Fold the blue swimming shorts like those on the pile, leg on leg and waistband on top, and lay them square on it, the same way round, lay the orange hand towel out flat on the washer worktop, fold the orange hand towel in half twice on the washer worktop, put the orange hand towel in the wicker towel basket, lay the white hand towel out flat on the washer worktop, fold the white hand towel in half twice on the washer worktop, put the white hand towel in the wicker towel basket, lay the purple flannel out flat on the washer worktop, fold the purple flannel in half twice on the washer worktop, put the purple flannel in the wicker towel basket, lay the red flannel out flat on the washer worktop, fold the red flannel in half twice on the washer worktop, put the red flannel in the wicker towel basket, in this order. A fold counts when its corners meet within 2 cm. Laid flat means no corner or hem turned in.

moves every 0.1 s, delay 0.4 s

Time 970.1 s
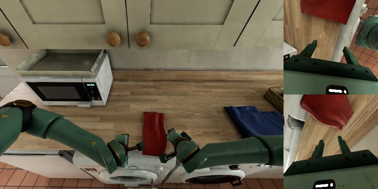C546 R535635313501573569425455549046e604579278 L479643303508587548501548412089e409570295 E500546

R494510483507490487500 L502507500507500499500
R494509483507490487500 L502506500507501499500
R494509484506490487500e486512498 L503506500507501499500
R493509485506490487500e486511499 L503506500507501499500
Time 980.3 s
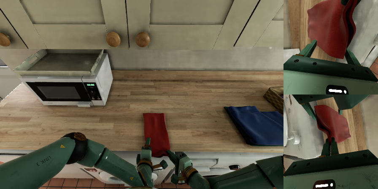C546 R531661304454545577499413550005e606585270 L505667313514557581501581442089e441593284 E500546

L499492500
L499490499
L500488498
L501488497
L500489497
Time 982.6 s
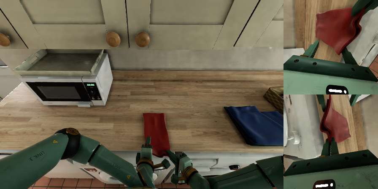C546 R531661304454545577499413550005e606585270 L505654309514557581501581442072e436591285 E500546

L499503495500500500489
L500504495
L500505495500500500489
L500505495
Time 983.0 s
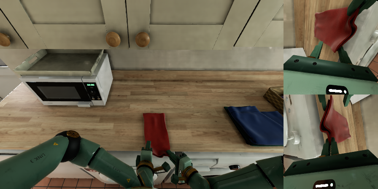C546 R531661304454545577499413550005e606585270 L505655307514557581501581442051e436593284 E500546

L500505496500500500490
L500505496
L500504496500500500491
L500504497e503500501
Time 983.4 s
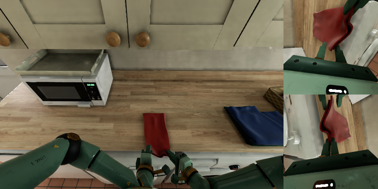C546 R531661304454545577499413550005e606585270 L505657305514557581501581442029e437594282 E500546

L500503497500500500495
L500502498500500500495
L500502498
hold
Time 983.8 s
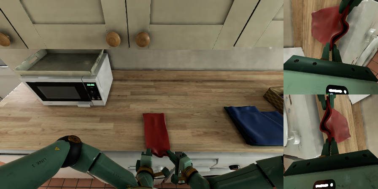C546 R531661304454545577499413550005e606585270 L505660303514557581501581442010e438595282 E500546

hold
L500500499500500501490
hold
hold
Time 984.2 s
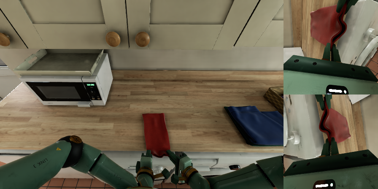C546 R531661304454545577499413550005e606585270 L505660302514557581501581442005e438595281 E500546

hold
R500494504496500501500 L498495504497501500500
R501487508492500501500 L496490509494501500500
R501480512489500500500e510475514 L495485514492500500500
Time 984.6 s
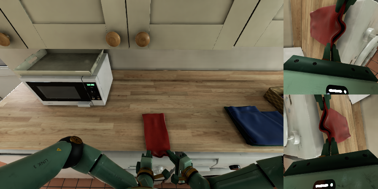C546 R531661304454545577499413550005e606585270 L505661302514558581501581442005e438595281 E500546

R500476515488501500500e510470517 L496482517491500500500
R500474516487501500500 L497478519491500500500
R501474516487500500500e512470511 L496476519491500500500
R501473514487500500500e512471507 L498474516490500500500
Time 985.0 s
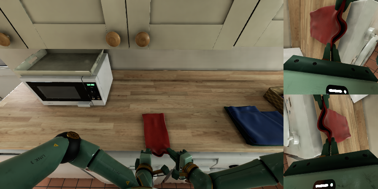C546 R532657307454550573499417556005e608582271 L504658305514562577500578437005e436593284 E500546

R500472512488500500500 L499473513490500500500
R500471508490500500500 L499472510492500500500e493476514
R500470506492500500500 L499471507493500500500
R501469505493501500500e507474503 L499470504494500501500
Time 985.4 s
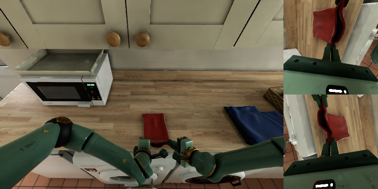C546 R531645314454564561499431572005e613566278 L503647313515573567501567426005e429581293 E500546

R501469504493500500500e506475501 L499469503494500501500
R501468503494500500500 L500468502494499500500
R500467503494501500500e506473500 L500468502494499500500
R500468501494501499500e506476498 L499468501494500501500
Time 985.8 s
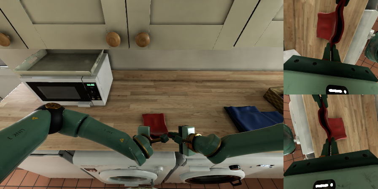C546 R531632316454571553500440580005e616554281 L503635316515580558501559419005e426572299 E500546

R500468501494500499500 L499468500494500501500
R501468500495500500500 L500468499495500501500
R501468500496500500500e505480494 L500468499496500500500
R500467499497501500500e506483493 L500468499497500500500
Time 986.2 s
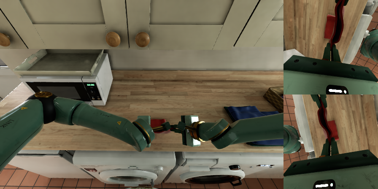C546 R531618317454576546500448585005e619543280 L503621317515584551501552415005e424563302 E500546

R500468499497501500500 L499469498497500500500
R500471498497500500500 L499472497497500501500
R500476498497500500500 L499476497
R500482498 L500482498498499500500
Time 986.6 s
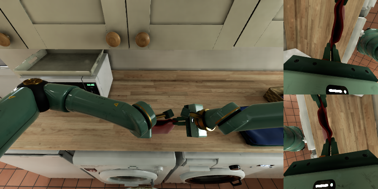C546 R531604317454578542500452588005e621533278 L503607317515587546501547412005e423553305 E500546

R500487499 L500487499498499500500
R500493499499500499500 L500493499
hold
hold
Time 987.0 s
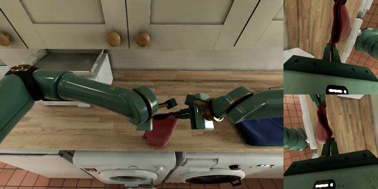C546 R531594316454579539500455590005e622526276 L503597316515589544501544410005e424545307 E500546

hold
hold
hold
hold
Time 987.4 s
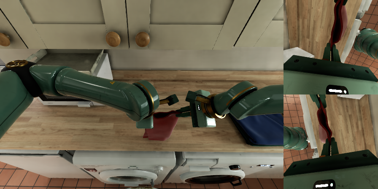C546 R531592316454580539499456590005e622525276 L503595316515589543501544410005e424543307 E500546

hold
hold
hold
hold
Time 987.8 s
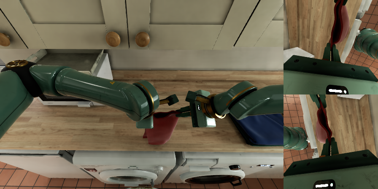C546 R531592316454580539499456590005e621525276 L503595316515589543501544410005e424543307 E500546

hold
hold
hold
hold
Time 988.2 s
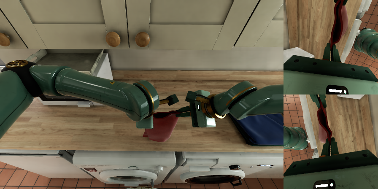C546 R531592316454580539499456590005e621525276 L503595316515589543501544410005e424543307 E500546

hold
hold
hold
hold
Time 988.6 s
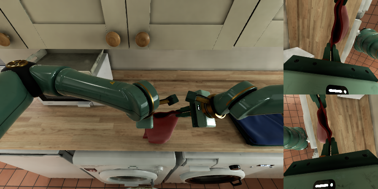C546 R531592316454580539499456590005e621525276 L503595316515589543501544410005e424543307 E500546

hold
hold
hold
hold
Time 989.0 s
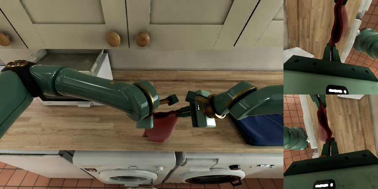C546 R531592316454580539499456590005e621525276 L503595316515589543501544410005e424543307 E500546

hold
hold
hold
hold
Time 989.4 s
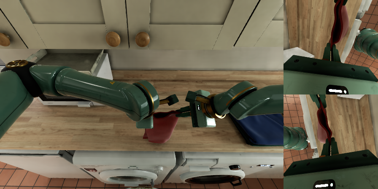C546 R531592316454580539499456590005e621525276 L503595316515589543501544410005e424543307 E500546

hold
hold
hold
hold
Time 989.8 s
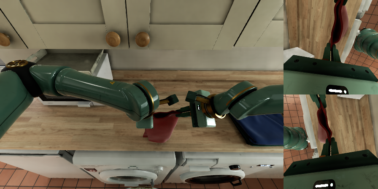C546 R531592316454580539499456590005e621525276 L503595316515589543501544410005e424543307 E500546

hold
hold
hold
hold
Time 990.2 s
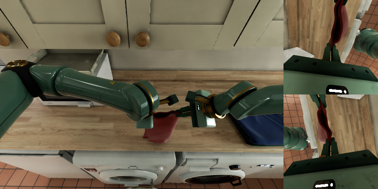C546 R531592316454580539499456590005e621525276 L503595316515589543501544410005e424543307 E500546

hold
hold
hold
hold
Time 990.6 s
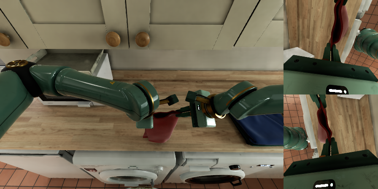C546 R531592316454580539499456590005e621525276 L503595316515589543501544410005e424543307 E500546

hold
hold
hold
hold
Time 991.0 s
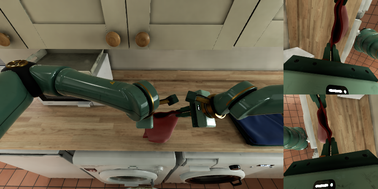C546 R531592316454580539499456590005e621525276 L503595316515589543501544410005e424543307 E500546

hold
hold
hold
hold
hold
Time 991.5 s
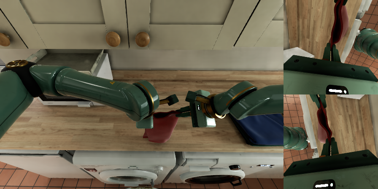C546 R531592316454580539499456590005e621525276 L503595316515589543501544410005e424543307 E500546

hold
hold
hold
hold
hold
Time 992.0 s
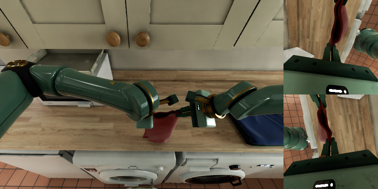C546 R531592316454580539499456590005e621525276 L503595316515589543501544410005e424543307 E500546

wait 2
R500506501 L499505501
R500512502 L499512502
R501516504501500500500 L500516504501500500500
R501516507 L501517507
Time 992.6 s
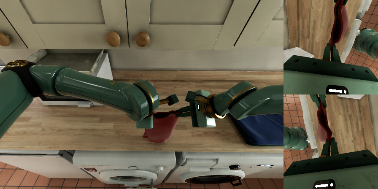C546 R531592316454580539499456590005e621525276 L503595316515589543501544410005e424543307 E500546

R501515512501500500500 L501515512501500500500
R500513516502500500500 L500513516502500500500
R500511518 L499511518502500500500
R500510519502501500500 L499510520502500500500
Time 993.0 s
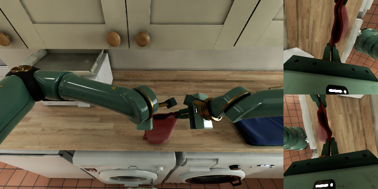C546 R531598318454580539499455589005e621529278 L503601318515589544501544410005e424548306 E500546

R501509520502501500500 L500509520502500500500
R501508520503500500500 L500508520502500500500
R500508519503500500500 L500508520503500500500
R500509519503500500500e492502509 L499509519503500500500
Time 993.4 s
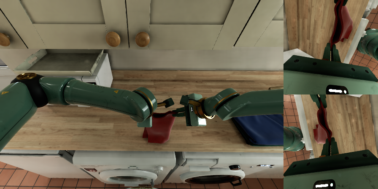C546 R531604326454579542499453588005e618532281 L503606326514587546501547412005e423553305 E500546

R500510518503500500500e493503508 L500510519503500500500
R501510518503500500500e493508507 L500510519504500500500
R501511518503500500500 L500511518504500500500
R501512517504501500500 L500512517504500499500
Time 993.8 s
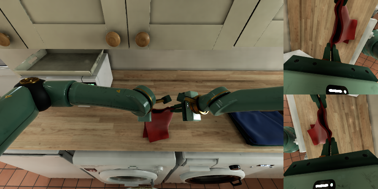C546 R531608334454577544499450586005e615534285 L503610334514586549501550413005e423556304 E500546

R500513516504501500500 L500513517504500499500
R500513516504500500500 L500514516504500500500
R500514515504500500500 L500514516504500500500
R500515515504500500500 L500514516504500500500
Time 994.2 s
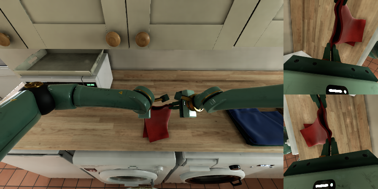C546 R531613342454575548499446584005e612537288 L502615342514583553501554416005e424559304 E500546

R500515514504500500500 L500514515504500500500
R500515513504500500500 L500515514504500500500
R500516513504500500500 L500516513504500500500
R500516512504501500500 L500516513504500499500
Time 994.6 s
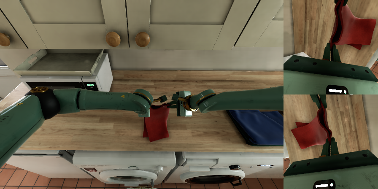C546 R531619349454572551499442581005e610543290 L502622349514581558501558419005e426563303 E500546

R500517511505501500500 L500517512505500499500
R501517511505500500500 L500517511505500500500
R500515509505500500500 L500514510505500500500
R500513507505500500500 L500512508505500500500
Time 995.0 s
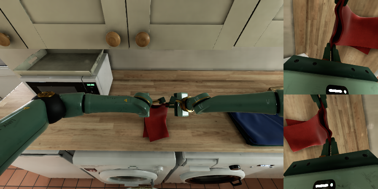C546 R531626355454570555499438578005e607550291 L502629356514578561501562422005e428567301 E500546

R500510505 L500510505
R500507503502500500500 L500507503502500500500
R500503501 L500503502502500500500
hold
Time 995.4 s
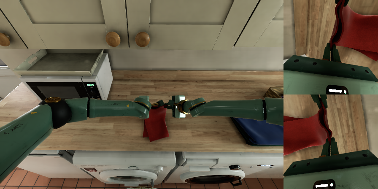C546 R531633360454566560499433574005e604559290 L502636360514573567501567426005e431571300 E500546

R500499500501501500500
hold
hold
hold
